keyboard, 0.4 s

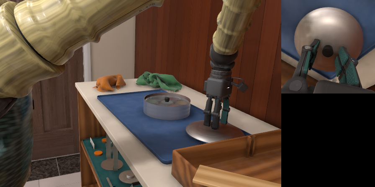R 263 330 847, -1 100 -1, 67 1 74, 50. Camera 386, 1 28 96, 100 -3 0

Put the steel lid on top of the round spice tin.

> f6
